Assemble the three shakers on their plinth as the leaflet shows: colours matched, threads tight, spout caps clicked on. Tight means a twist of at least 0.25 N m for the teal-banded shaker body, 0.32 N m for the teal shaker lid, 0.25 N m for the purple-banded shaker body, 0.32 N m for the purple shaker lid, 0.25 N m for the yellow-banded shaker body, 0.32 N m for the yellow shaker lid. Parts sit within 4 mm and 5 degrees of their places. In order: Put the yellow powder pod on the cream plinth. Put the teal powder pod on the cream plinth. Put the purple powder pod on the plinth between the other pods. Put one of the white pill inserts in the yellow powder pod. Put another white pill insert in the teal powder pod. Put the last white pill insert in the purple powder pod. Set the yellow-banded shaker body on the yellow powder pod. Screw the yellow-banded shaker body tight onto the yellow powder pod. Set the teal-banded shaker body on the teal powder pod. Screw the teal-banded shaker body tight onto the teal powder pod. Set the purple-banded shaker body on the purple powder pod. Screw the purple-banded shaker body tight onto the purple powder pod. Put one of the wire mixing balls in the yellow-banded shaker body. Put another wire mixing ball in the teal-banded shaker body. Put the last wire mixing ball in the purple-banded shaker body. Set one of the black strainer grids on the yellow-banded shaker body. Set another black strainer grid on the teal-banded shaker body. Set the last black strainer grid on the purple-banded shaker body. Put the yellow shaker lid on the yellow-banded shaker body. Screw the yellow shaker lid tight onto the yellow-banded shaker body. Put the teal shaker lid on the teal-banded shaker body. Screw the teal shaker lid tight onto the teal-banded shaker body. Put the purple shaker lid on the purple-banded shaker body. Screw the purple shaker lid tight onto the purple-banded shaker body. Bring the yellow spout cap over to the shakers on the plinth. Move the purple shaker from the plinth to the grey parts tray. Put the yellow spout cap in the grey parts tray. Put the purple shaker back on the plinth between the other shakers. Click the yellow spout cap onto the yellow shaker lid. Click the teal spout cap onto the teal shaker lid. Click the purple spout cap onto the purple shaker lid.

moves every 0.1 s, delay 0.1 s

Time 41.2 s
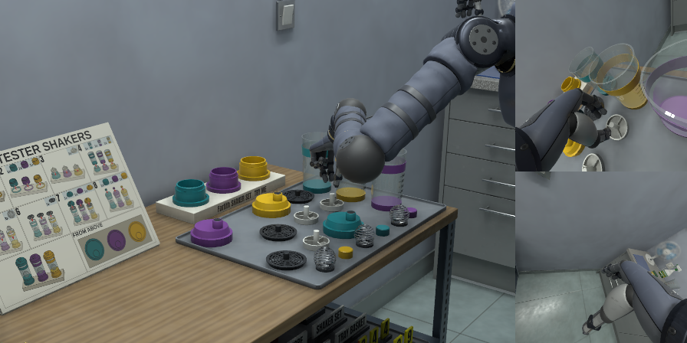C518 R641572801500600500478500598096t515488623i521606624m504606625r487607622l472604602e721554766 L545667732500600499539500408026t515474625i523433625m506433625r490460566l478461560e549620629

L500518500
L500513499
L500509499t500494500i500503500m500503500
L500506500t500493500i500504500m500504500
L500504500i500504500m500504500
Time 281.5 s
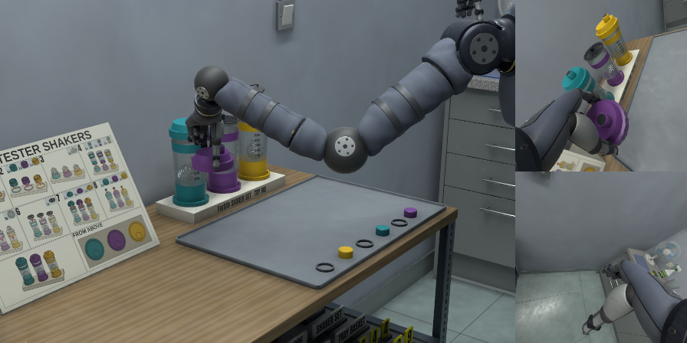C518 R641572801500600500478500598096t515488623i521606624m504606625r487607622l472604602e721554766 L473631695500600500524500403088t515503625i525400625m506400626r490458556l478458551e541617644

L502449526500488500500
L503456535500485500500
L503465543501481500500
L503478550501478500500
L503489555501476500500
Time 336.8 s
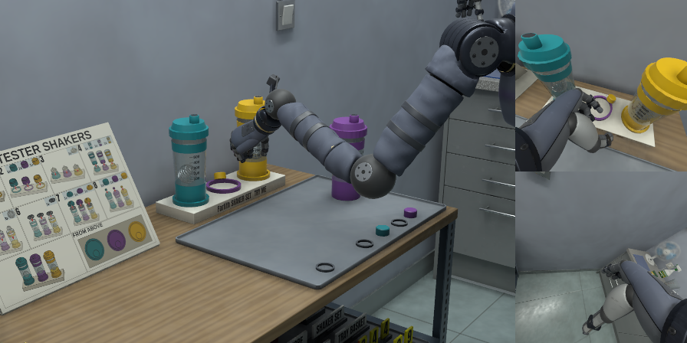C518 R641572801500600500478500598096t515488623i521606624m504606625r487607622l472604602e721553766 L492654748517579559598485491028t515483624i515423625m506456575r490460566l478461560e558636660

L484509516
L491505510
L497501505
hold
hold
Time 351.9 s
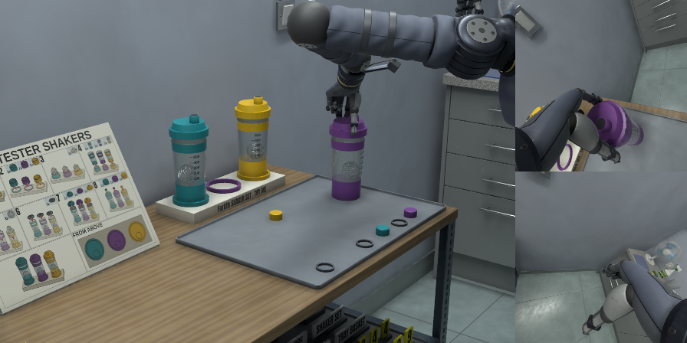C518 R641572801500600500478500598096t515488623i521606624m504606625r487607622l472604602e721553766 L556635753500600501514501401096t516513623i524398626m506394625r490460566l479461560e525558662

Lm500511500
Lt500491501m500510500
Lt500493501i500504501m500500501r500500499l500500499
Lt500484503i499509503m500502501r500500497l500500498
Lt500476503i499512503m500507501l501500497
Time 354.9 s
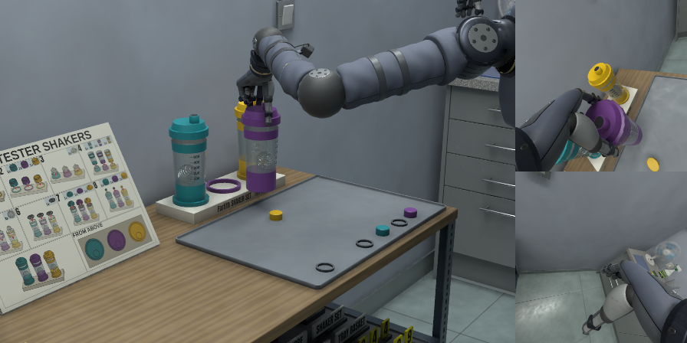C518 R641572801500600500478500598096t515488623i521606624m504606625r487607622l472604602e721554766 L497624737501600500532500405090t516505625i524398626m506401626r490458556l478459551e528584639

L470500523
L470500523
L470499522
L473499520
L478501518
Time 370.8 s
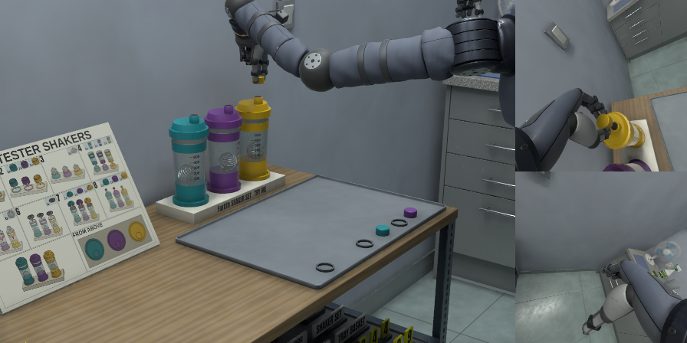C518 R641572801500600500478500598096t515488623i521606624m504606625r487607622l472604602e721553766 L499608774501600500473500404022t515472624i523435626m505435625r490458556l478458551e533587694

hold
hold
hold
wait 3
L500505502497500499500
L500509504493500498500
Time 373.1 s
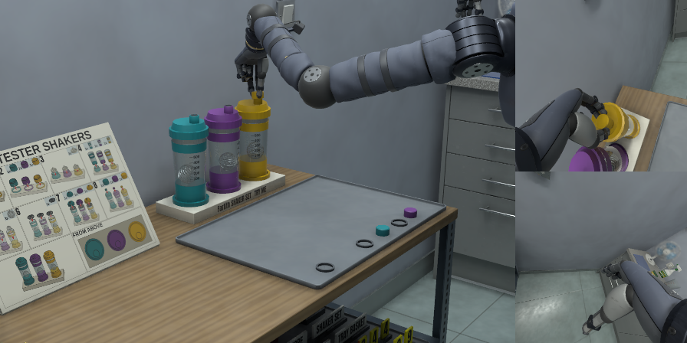C518 R641572801500600500478500598096t515488623i521606624m504606625r487607622l472604602e721554766 L499618773501600497535497407022t513472624i523435625m505434625r489457556l478458551e532597682

L501501501504479501500
L501500502501486500500
L501501502
hold
Lt506469488i498519493
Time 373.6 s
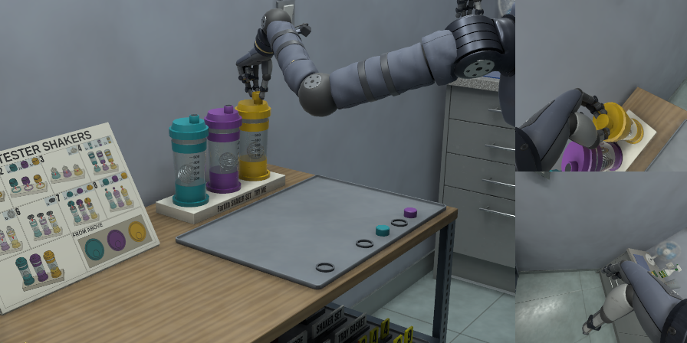C518 R641572801500600500478500598096t515488623i521606624m504606625r487607622l472604602e721554766 L499618774500600500554500416022t513472624i523435625m505434625r489457556l478458551e532599681

hold
hold
L500506500
L500511500
L500510500
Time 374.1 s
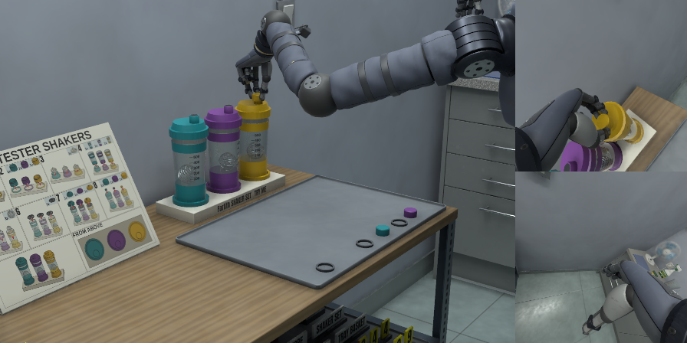C518 R641572801500600500478500598096t515488623i521606624m504606625r487607622l472604602e721553766 L499620774500600501554501416022t514472624i525436625m505435625r489457556l478458551e532599681

L500509499
L500511500
L499511501
hold
hold
hold
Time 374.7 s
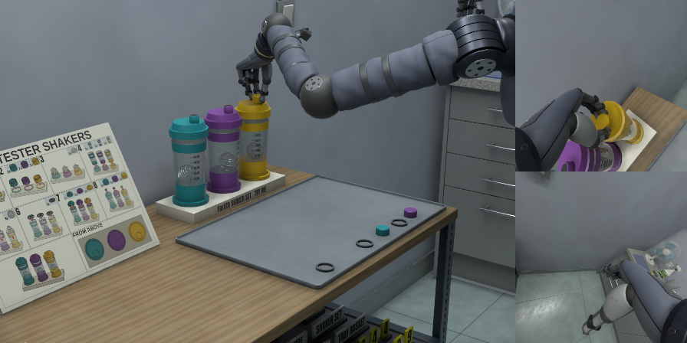C518 R642572800500600500478500598096t515488623i521606624m504606625r487607622l472604602e721554766 L499621774499600502554502416022t514472624i525436625m505435625r489457556l478458551e533600680

L499505500t502483495i498509497m500508497
L500500500t500499500i500501500m500501500
L500500501t500501500i500499500m500499500
L500499500t500502500i500497500m500497500
L500493499t500502500i500496500m500496500
L502486498t501507500i500492500m500492500r500501502l500501501e497492500
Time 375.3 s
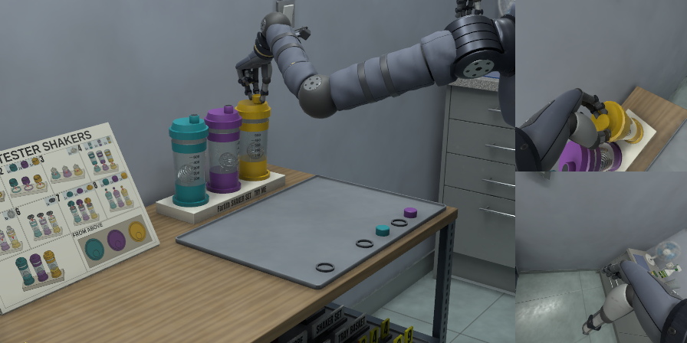C518 R641572801500600500478500598096t515488623i521606624m504606625r487607622l472604602e721554766 L499620774500600500554500416028t514476624i525433625m505433625r489457556l478458551e532599681

L509478490500504500500t501506500i499493500m500493500r501503503l501502505
L517477480500509500500t501503500i499496500m501497500r500501505l500501503
L526488468500515500500t500503500i499496500m501497500r500501503l501501505
L532502461500518500500t500502500r500499505l501501504
L529512464500517500500i500498500r500501505e491481446
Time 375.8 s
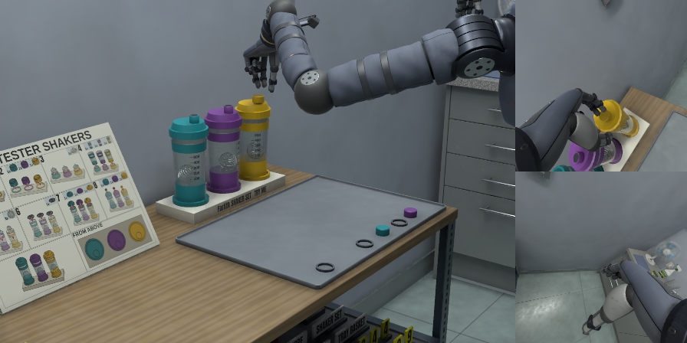C518 R641572801500600500478500598096t515488623i521606624m504606625r487607622l472604602e721553766 L508612764499600501539501408042t515482624i524425625m506425625r490459561l478460556e528594665

L524517472499514499500r500501504l501501502e494478456
L522518477499512499500r500500502l500500501e501496468
L525521475500513499500r500500501l500500501e512530476
L528526469500515499500r500500501e521550477
L529528463499517499500e524546473
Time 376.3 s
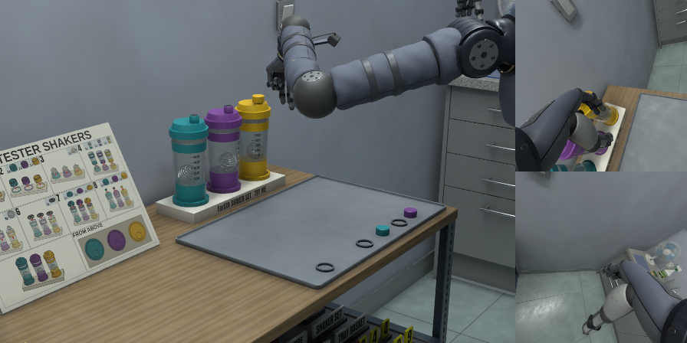C518 R641572801500600500478500598096t515488623i521606624m504606625r487607622l472604602e721553766 L522622748500600501514501401044t515483624i524424625m506424625r490460566l479461559e532601647

L531529461499518500500
L533530461499518500500
L534530461499518500500
L533530461499519500500
L533530462499519499500
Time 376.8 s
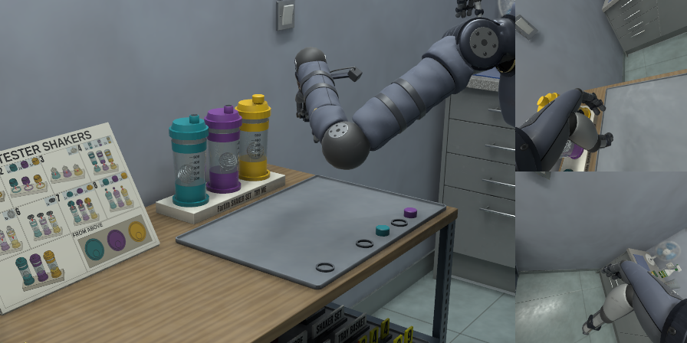C518 R641572801500600500478500598096t515488623i521606624m504606625r487607622l472604602e721554766 L539638727499600501481500402044t515483624i524424625m506424625r490460566l479461560e547617629

L533530462500519499500
L533531461500518500500
L534531461499518500500
L534530462499519500500
L533529463499518499500
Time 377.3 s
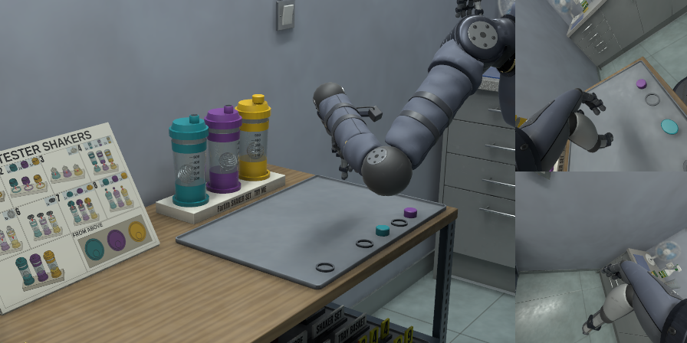C518 R641572801500600500478500598096t515488623i521606624m504606625r487607622l472604602e721554766 L557654706499600501448500415044t515483624i524424625m506424625r490460566l479461560e564620611

L532529463500518499500
L527524468500515500500
L519517478500511500500
L511510488499506499500
L504504495499502499500
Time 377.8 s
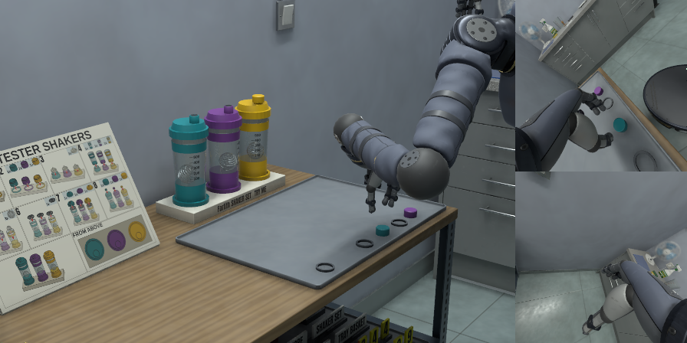C518 R641572801500600500478500598096t515488623i521606624m504606625r487607622l472604602e721554766 L571667690500600501427500432044t515483624i524424625m506424625r490460566l479461560e574617601

hold
hold
hold
hold
hold
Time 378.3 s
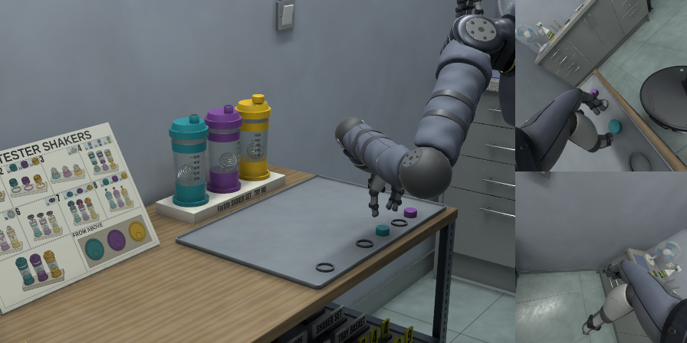C518 R641572801500600500478500598096t515488623i521606624m504606625r487607622l472604602e721554766 L571667689500600500427500432044t515483624i524424625m506424625r490460566l479461560e574617601

hold
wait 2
L500509499
L499517498500500501500
L499520498
L499519499
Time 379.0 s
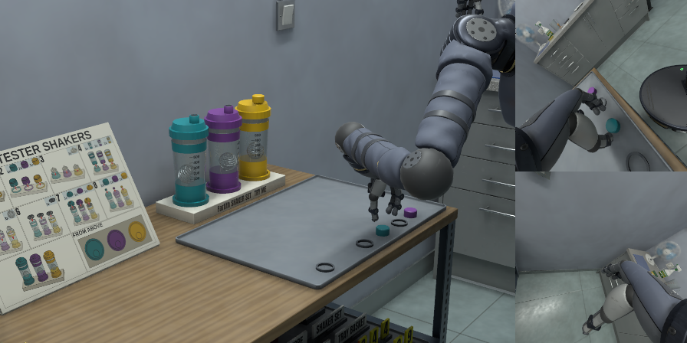C518 R641572801500600500478500598096t515488623i521606624m504606625r487607622l472604602e721554766 L571672689500600500427500432044t515483624i524424625m506424625r490460566l479461560e576618601

L500515499
L500510500t500496500i500504500m500503500
L500507500t500488500i500512500m500511500
L500505500i500512500m500511500
Lt500489500i500512500m500511500
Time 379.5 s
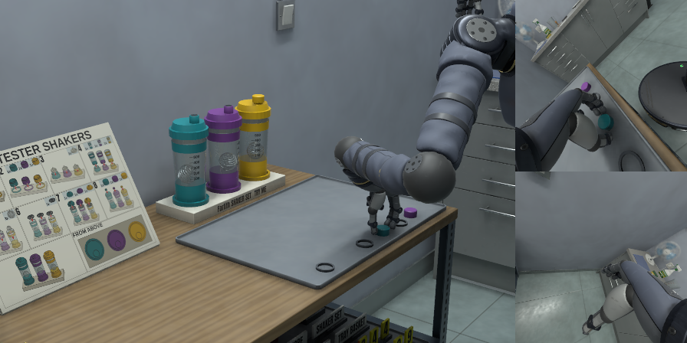C518 R641572801500600500478500598096t515488623i521606624m504606625r487607622l472604602e721554766 L571679689499600500427500432030t515476624i524431626m506430625r490460566l479461560e577619602

Lt501500500i499501500m500502500
Lt501488497i498506498m500504498r500500499l500500499
Lt503475491i498511495m499509495r500500497l501500497
Lt503467486i498516494m499513493
Lt503469487m499513494r500500497l501499497
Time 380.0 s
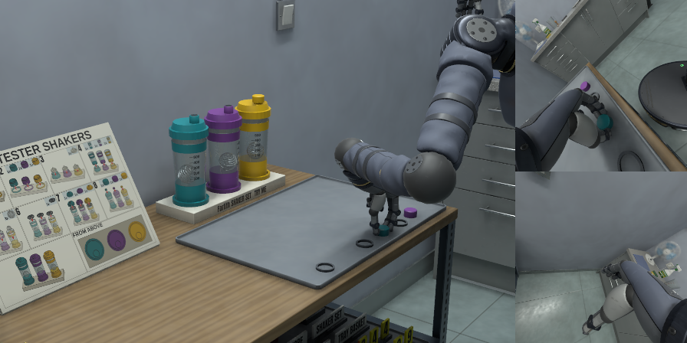C518 R641572801500600500478500598096t515488623i521606624m504606625r487607622l472604602e721554766 L571679689499600500427500432023t515473624i524434625m506434625r490460564l479461558e577619602

L501499500t503469488i497519494m500515494r500500497l501500497
L500493501l500500498
L499486505500499499500r500500497l500500498
L495481519500496499500
L490478535500493500500t503472489i498517494m499513495r500499497l500499498e481513523
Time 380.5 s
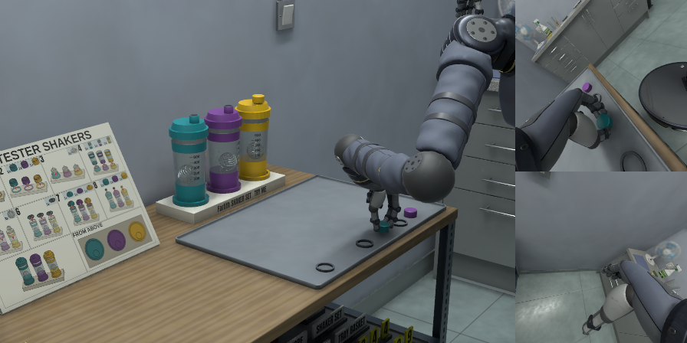C518 R641572801500600500478500598096t515488623i521606624m504606625r487607622l472604602e721554766 L571675690500600500428500431023t515472624i524434625m506434624r490460560l479461554e574620603

L485476547500490500500t502478493i498514496m499510497l500499498e474516534
L481476553500488500500r500499498l500499498e470515541
L478475554500487500500r500499498e469512545
L477474553500486500500t503475491i498516495m500512495l500499499e471508546
L474472551500485500500t504471489i498517494m500513494r499499499e472503545
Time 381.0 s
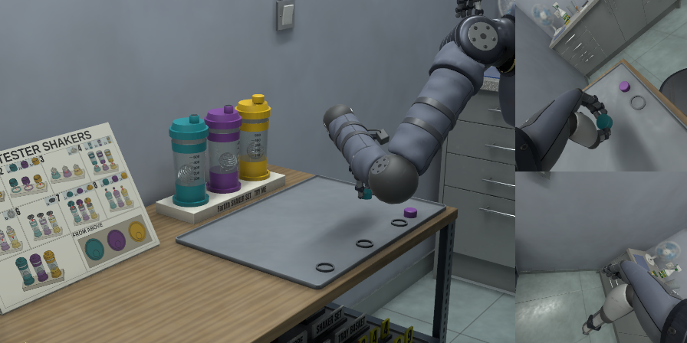C518 R641572801500600500478500598096t515488623i521606624m504606625r487607622l472604602e721553766 L561662717500600500444500417023t514473624i524434625m506435625r490459557l478459551e558627626

L471471548501485500500t504468488i497518494m500515494r499498499e474499544
L468469545501484501500e476495542
L465468541501483501500m500514494
L460467536500483500500
L457466530500482500500
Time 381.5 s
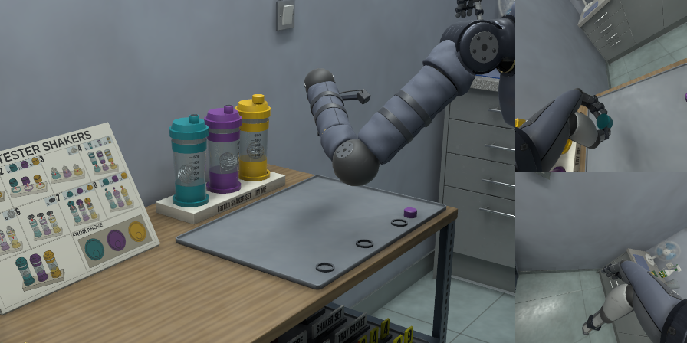C518 R641572801500600500478500598096t515488623i521606624m504606625r487607622l472604602e721554766 L543645742500600500471500404023t515472624i524434625m506435625r490457556l478458551e544623649

L453465523501481500500
L451465516501481500500
L448465509501482501500t503475492i498515496m499511496
L447466502500482501500t503474491i498515495
L447467495500483501500t504471489i498517494m500513494
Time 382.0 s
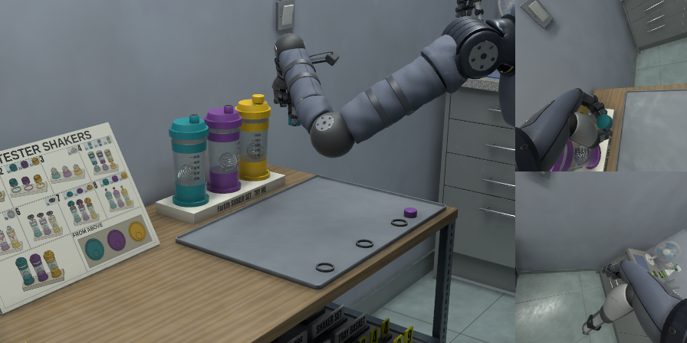C518 R641572801500600500478500598096t515488623i521606624m504606625r487607622l472604602e721554766 L513624751501600500509500400023t514473624i524434626m505435625r490457556l478458551e535611660

L447468489500484501500t503474491i498515495m500511495
L446471483500484501500t504471489i497517494m500513494
L446476478500484501500t504468487i497518494m499514494
L446483473500484501500
L446490469500485500500
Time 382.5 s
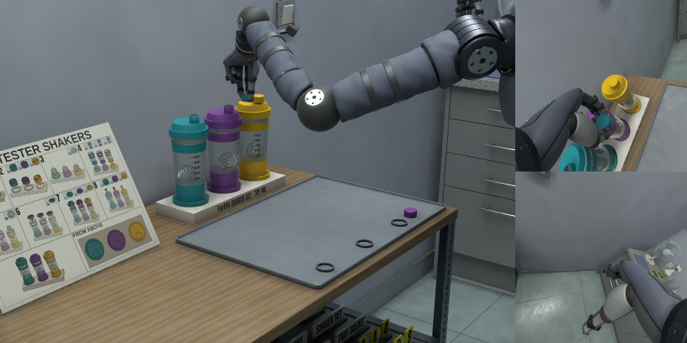C518 R641572801500600500478500598096t515488623i521606624m504606625r487607622l472604602e721554766 L487611743501600500536500407022t515472624i524435625m505435625r490457556l478458551e529598660

L448494467500486500500
L452495467500488501500
L464496474500491501500
L477498483500494501500
L489499492
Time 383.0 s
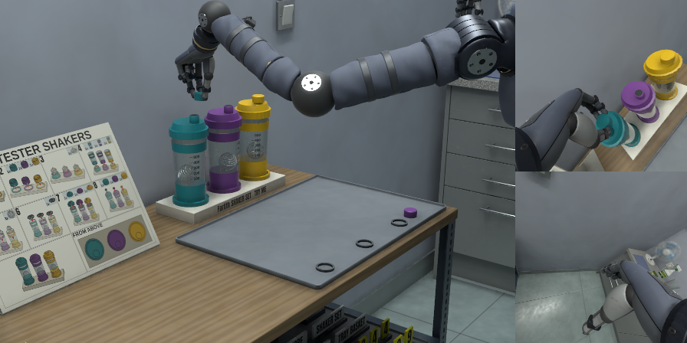C518 R641572801500600500478500598096t515488623i521606624m504606625r487607622l472604602e721554766 L461608726501600501556500417022t515472624i525435625m505435625r490457556l478458551e527592658

hold
hold
hold
hold
hold
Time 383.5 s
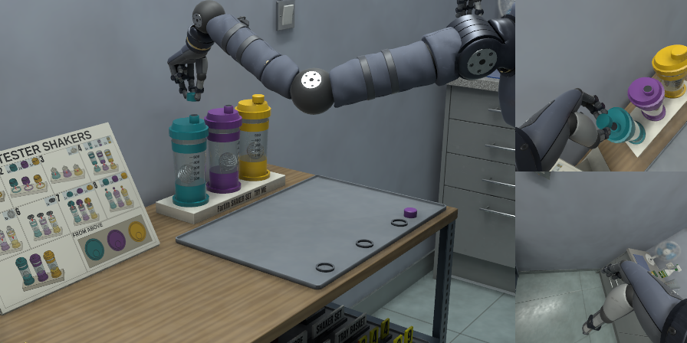C518 R641572801500600500478500598096t515488623i521606624m504606625r487607622l472604602e721554766 L460608726500600500556500417022t515472624i525435625m505435625r490457556l478458551e527591658

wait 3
L499504500498500497500i496519493m501514494
L497508500497500494500
L494511501496500491500
L494513502495500489500
L495513502496499491500
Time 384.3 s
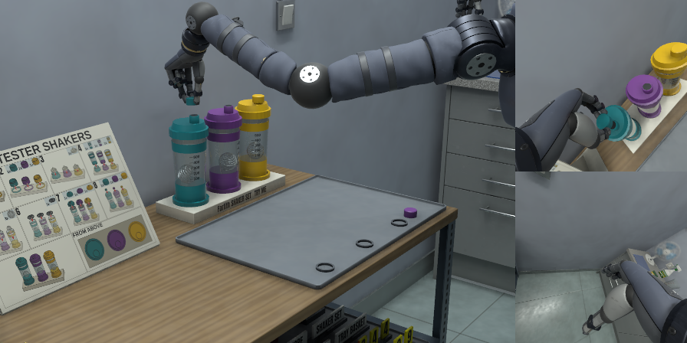C518 R641572801500600500478500598096t515488623i521606624m504606625r487607622l472604602e721554766 L459612726511599495556490418023t515472624i524434625m506435625r490457556l478458551e526587666

L498511502498500494500
L499507501499500497500
L500503499499499499500
L503501498498492501500
L505500498497485502500
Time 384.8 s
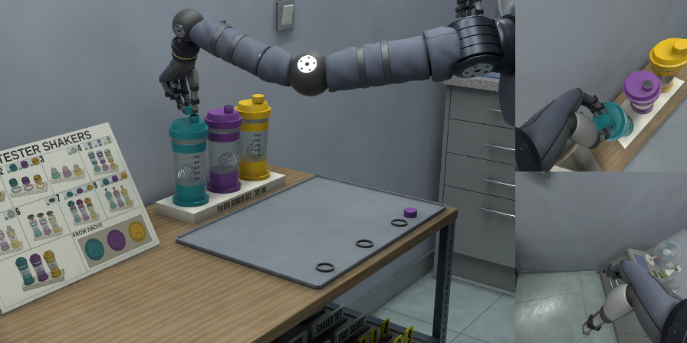C518 R641572801500600500478500598096t515488623i521606624m504606625r487607622l472604602e721554766 L459616726520598492556482419023t515472624i524434625m507435625r490457556l478458551e526586670

L505500498496480502500
L504501498497478503500
L504502499499477507500
L504502499501477511500
L504502499503478513500
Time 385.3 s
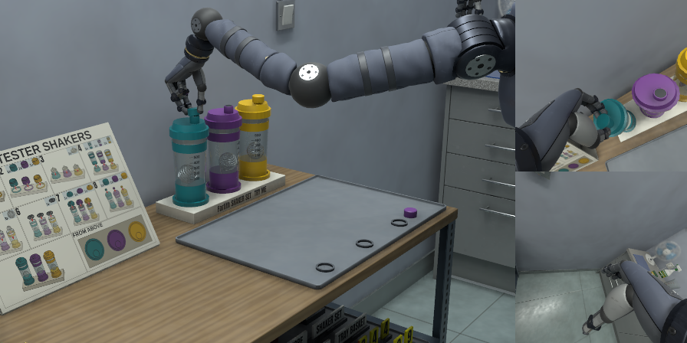C518 R641572801500600500478500598096t515488623i521606624m504606625r487607622l472604602e721554766 L461617725513599494584486448023t515472624i524434625m507435625r490457556l478458551e527591658

L503501499503478512500
L501501500502477507500
L499502501501479502500
L499501501500487500500
hold
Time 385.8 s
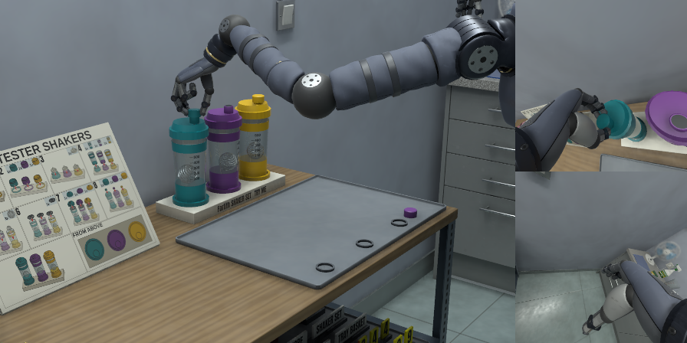C518 R641572801500600500478500598096t515488623i521606624m504606625r487607622l472604602e721554766 L461618726500600500599500485023t515472624i524434625m507435625r490457556l478458551e528593657

hold
hold
hold
hold
L500506501
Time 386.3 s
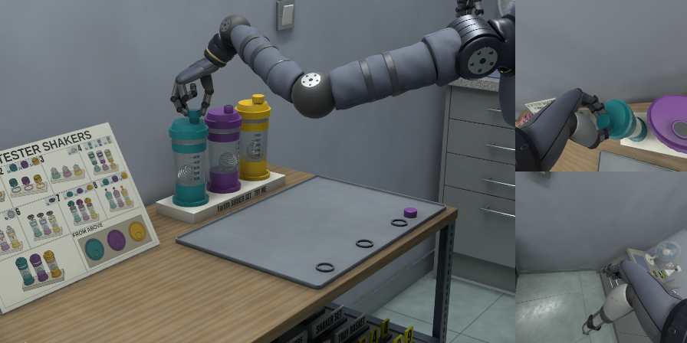C518 R641572801500600500478500598096t515488623i521606624m504606625r487607622l472604602e721554766 L461618725500600500599500487023t515472624i524434625m507435625r490457556l478458551e528593657

L500512500
L501511499
L501508500
L500509501
L499510501
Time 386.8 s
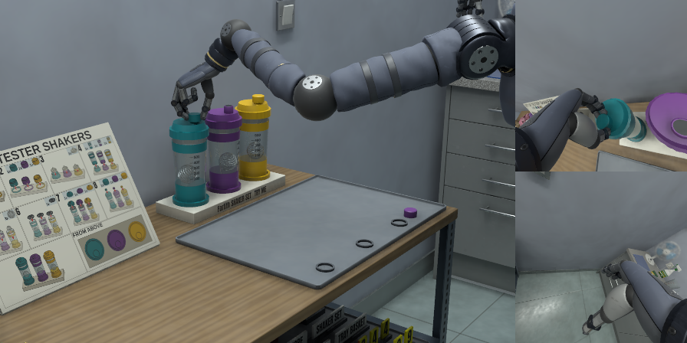C518 R642572800500600500478500598096t515488623i521606624m504606625r487607622l472604602e721554766 L461621725499600500599501487023t514473624i524435625m507435624r490457556l478458551e528595657

hold
L500510500
hold
hold
L499504501t504475492i498514496m499510497
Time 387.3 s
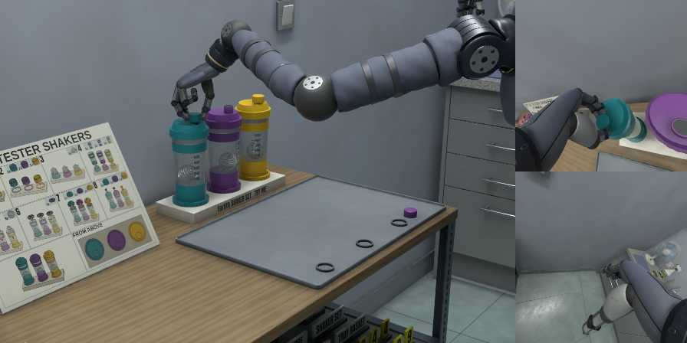C518 R642572800500600500478500598096t515488623i521606624m504606625r487607622l472604602e721554766 L461621725499600501599501487022t514473624i524435625m507435624r490457556l478458551e528595657

L499500501t501491498i499505499m500504499
L499499500t500501500i500499500m500499500
L500499500t500502500i500498500m501498500
L501493500t500502500i500497500m500497500
L503486501500501500500t500503500i500496500m500496500
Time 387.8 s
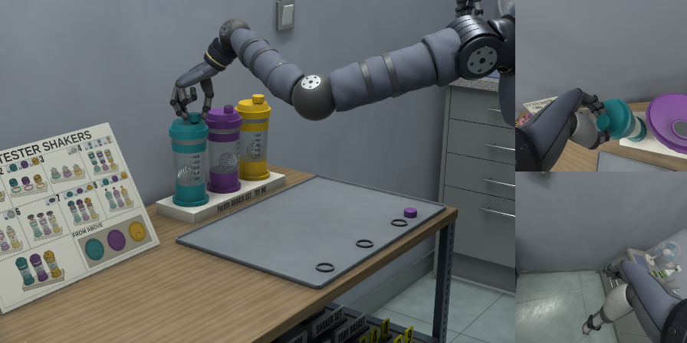C518 R641572801500600500478500598096t515488623i521606624m504606625r487607622l472604602e721554766 L461619726500600500599500487029t514476624i524432626m507432625r490457556l478458551e528594657

L513479508500506500500t501507500i500493500m500492500r500502504l500502504
L526478517500513500500t501504500i500496500m500495500r500501504l500501503
L539484525500519500500t501505500i500495500m500495500r500502507l501502504
L548493529500524500500l501501504
L553500528500527500500t500502500r500500503l501501504
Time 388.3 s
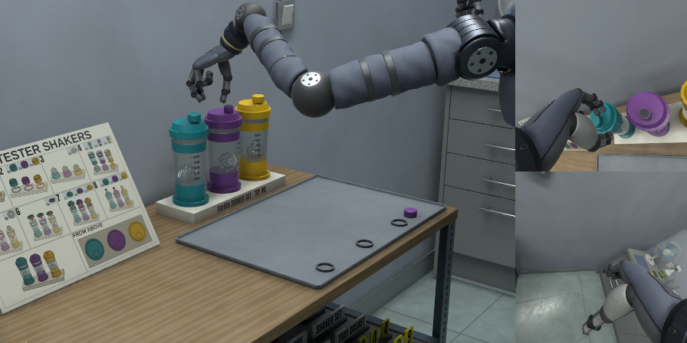C518 R641572801500600500478500598096t515488623i521606624m504606625r487607622l472604602e721554766 L476611736499600500592500460043t515482624i524425626m506424625r490459562l478461556e528594657

L555504526500528499500r500500502l500500503
L555511522500529499500r500500502
L554519518500529499500l500500501
L553526514500528499500r500500502
L553528511500528499500l501500501
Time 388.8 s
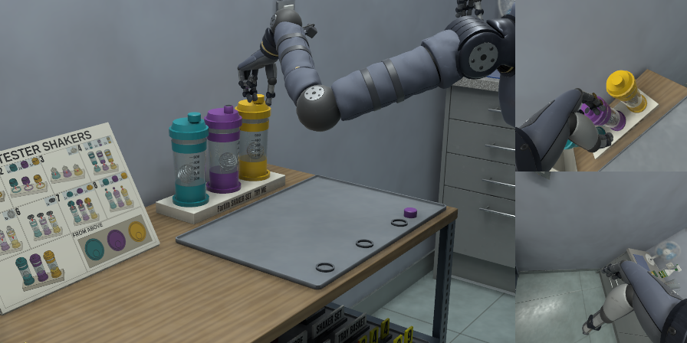C518 R641572801500600500478500598096t515488623i521606624m504606625r487607622l472604602e721554766 L506618747499600499559500419044t515483624i524424626m506424625r490459565l478461559e531602654

L553530507500528499500
L553530503501528499500
L554530498501528499500
L554529494500529499500
L553529491500529499500
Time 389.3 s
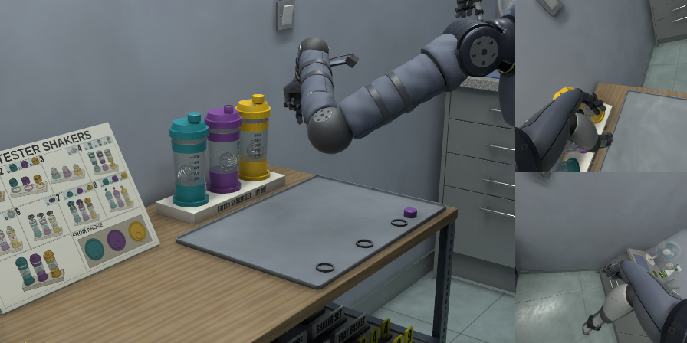C518 R641572801500600500478500598096t515488623i521606624m504606625r487607622l472604602e721554766 L538636747500600500503500400044t515483624i524424626m506424625r490459566l479461560e537612648

L551530488500528499500
L551530484500527500500
L550529480500527500500
L549527477500527499500
L548527474500526499500
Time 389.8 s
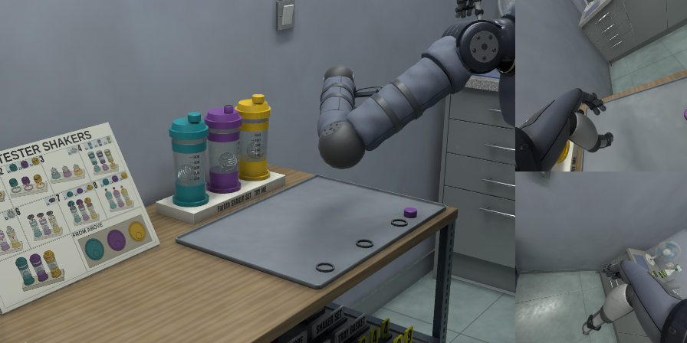C518 R641572801500600500478500598096t515488623i521606624m504606625r487607622l472604602e721554766 L563650738499600500458500409044t515483624i524424626m506424625r490459566l479461560e542616640

L546527471500526499500
L545526469499525499500
L544525468499524500500
L540523468500522500500
L530517474500517499500
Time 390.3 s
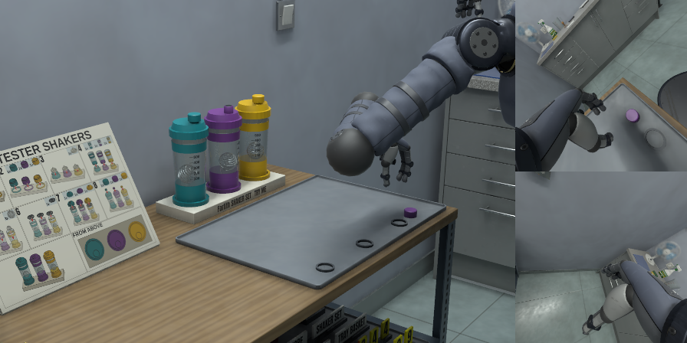C518 R641572801500600500478500598096t515488623i521606624m504606625r487607622l472604602e721554766 L587664722499600500422499438044t515483624i524424626m506424625r490459566l479461560e545617633

L519510483500511499500
L509505492
hold
hold
hold
L499500500500501500500
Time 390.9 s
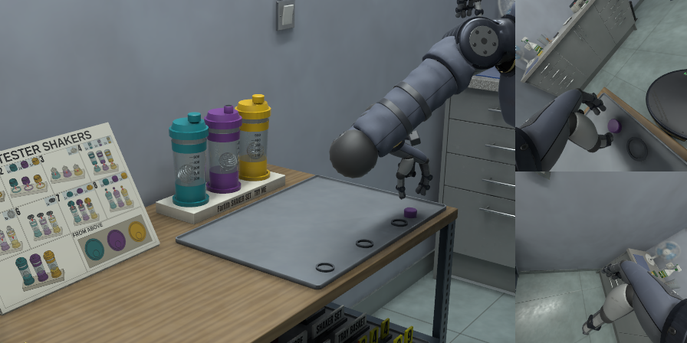C518 R641572801500600500478500598096t515488623i521606624m504606625r487607622l472604602e721554766 L592667717500600500416500446044t515483624i524424626m506424625r490459566l479461560e545617632

hold
L500500500
hold
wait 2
L500508500
L500517500
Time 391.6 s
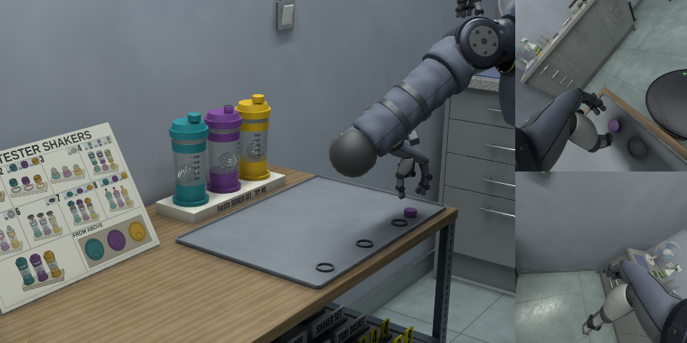C518 R641572801500600500478500598096t515488623i521606624m504606625r487607622l472604602e721554766 L592667717500600500416500446044t515483624i524424626m506424625r490459566l479461560e546617632

L500521500
L500520500
L500515500
L500510500t500496500i500505500m500504500
L501507500t500488500i500513500m500512500
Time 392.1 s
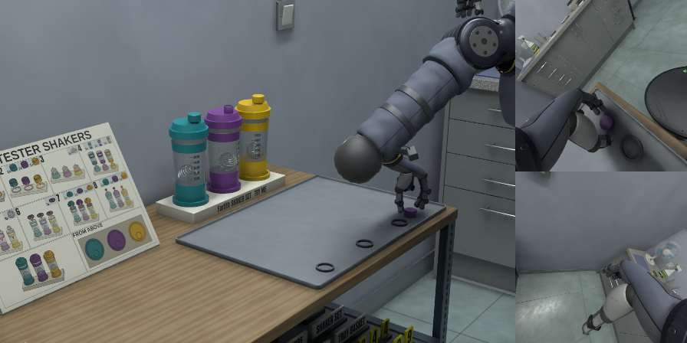C518 R641572801500600500478500598096t515488623i521606624m504606625r487607622l472604602e721554766 L592677717500600500416500446044t515483624i524424626m506424625r490459566l479461560e548620632

L501505500
L500502500t500489500i499512500m500512500
Lt500496499i499503499m500502499
Lt502483495i498509497m499507497r500500497l500500498
Lt503470489i498513495m499512494
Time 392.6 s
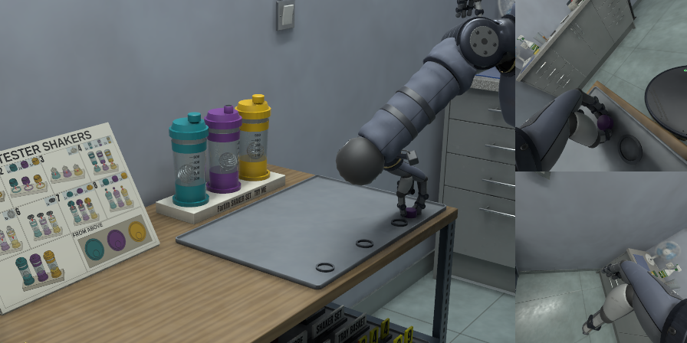C518 R641572801500600500478500598096t515488623i521606624m504606625r487607622l472604602e721554766 L592679717500600500416500446026t515476625i524435626m507434626r490459566l479461560e549621632

Lt504467487i498516494m499514493r500500497l501500497
Lt503467487i497519493m500517493r500500497l501499497
hold
L500494500r500500497l500500498
L498486503499499501500t504468487i497518494r500500497l500500498
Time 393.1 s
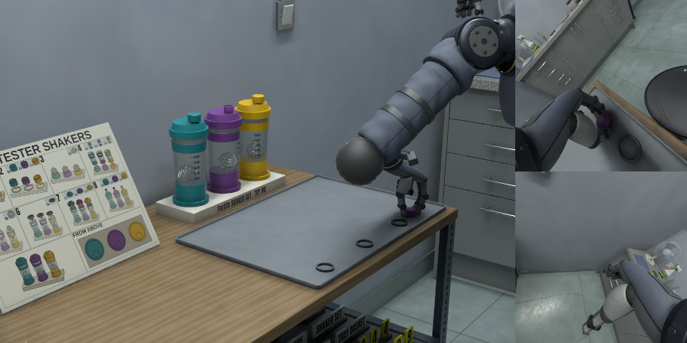C518 R641572801500600500478500598096t515488623i521606624m504606625r487607622l472604602e721554766 L592679717500600500416500446022t514472624i524436625m507434625r490459562l479460555e548620632

L490479513499497501500
L481475524500494500500t505468487r500499497l500499498e493500515
L473473533500492499500e492500520
L467473537500491500500e491499525
L463472537500490500500r500499498l500499498
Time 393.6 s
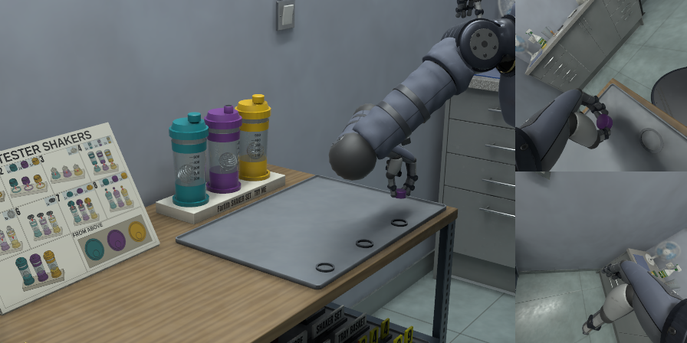C518 R641572801500600500478500598096t515488623i521606624m504606625r487607622l472604602e721553766 L583666729500600500421500438022t514472624i525436626m507434625r490459558l478459553e544619641

L462471535500489500500
L460470532500489501500
L459469530500489501500
L458469527501489500500
L456469524501489500500
